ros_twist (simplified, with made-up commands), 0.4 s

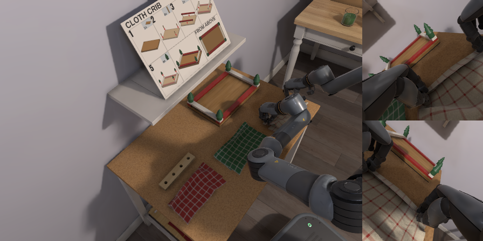R 580 -303 20, -1 0 -100, 98 20 -1, 0, tips 16 36 124, 24 50 125, 6 49 124, -13 41 57. L 560 -118 19, -1 1 -100, -99 -10 1, 0, tips 16 -35 124, 24 -51 125, 6 -49 125, -13 -42 58. Base. Camera 106 648 1058, 54 -33 -77, -61 -78 -9

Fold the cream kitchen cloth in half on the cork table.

right_twist: {linear: {x: -0.004, y: -0.001, z: 0.054}, angular: {x: 0.00, y: 0.00, z: 0.00}}
right_gripper: {position: 0.000}
right_thumb: {thumb_x: 0.000, thumb_y: 0.000, thumb_z: 0.000}
right_index: {index_x: 0.000, index_y: 0.000, index_z: 0.000}
right_middle: {middle_x: 0.000, middle_y: 0.000, middle_z: 0.000}
right_ring: {ring_x: -0.001, ring_y: 0.005, ring_z: -0.002}
left_twist: {linear: {x: -0.010, y: -0.001, z: 0.055}, angular: {x: 0.00, y: 0.00, z: 0.00}}
left_gripper: {position: 0.000}
left_thumb: {thumb_x: 0.000, thumb_y: 0.000, thumb_z: 0.000}
left_index: {index_x: 0.000, index_y: 0.000, index_z: 0.000}
left_middle: {middle_x: 0.000, middle_y: 0.000, middle_z: 0.000}
left_ring: {ring_x: 0.000, ring_y: -0.003, ring_z: -0.002}
cmd_vel: {linear: {x: 0.000, y: 0.000}, angular: {z: 0.000}}
